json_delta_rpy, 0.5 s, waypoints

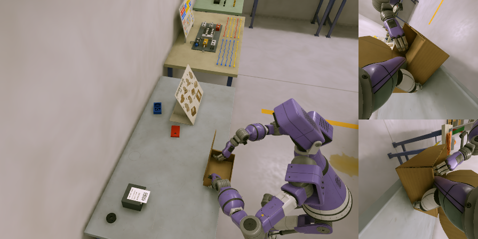R 531 -62 811, 72 -1 -70, -16 97 -17, 5, tips 19 45 124, 21 66 124, 4 65 123, -13 68 120. L 492 178 801, 40 11 -91, -17 98 4, 8, tips 13 -43 124, 20 -66 124, 4 -65 125, -12 -64 121. Base. Camera 327 1020 2202, 30 -64 -71, -90 -44 2

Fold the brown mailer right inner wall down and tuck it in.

{"right": {"position": {"x": 0.6, "y": 3.4, "z": -7.2}, "rotation": {"roll": 4.9, "pitch": 12.2, "yaw": -0.1}, "grip": 0.00, "thumb": {"thumb_x": -1.6, "thumb_y": 17.1, "thumb_z": -7.3}, "index": {"index_x": -0.1, "index_y": -2.4, "index_z": -0.6}, "middle": {"middle_x": 0.0, "middle_y": -0.5, "middle_z": -0.5}, "ring": {"ring_x": 0.0, "ring_y": 0.0, "ring_z": -0.2}}, "left": {"position": {"x": 1.6, "y": -3.3, "z": -2.9}, "rotation": {"roll": 0.2, "pitch": 0.5, "yaw": 0.0}, "grip": 0.00, "thumb": {"thumb_x": 2.9, "thumb_y": -8.9, "thumb_z": -2.9}, "index": {"index_x": 0.3, "index_y": -0.3, "index_z": 0.3}, "middle": {"middle_x": 0.0, "middle_y": 0.3, "middle_z": -0.1}, "ring": {"ring_x": 0.1, "ring_y": 1.1, "ring_z": -0.3}}, "base": {"forward": -0.1, "left": 0.0, "turn_left": 0.0}}
